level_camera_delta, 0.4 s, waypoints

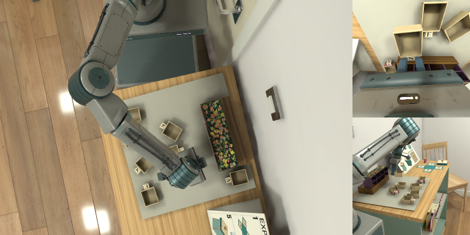R 62 1324 -59, 23 97 9, -37 0 93, 20. Camera 2214, -1 100 7, 100 1 0

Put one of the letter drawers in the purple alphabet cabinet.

R495464520500561500499
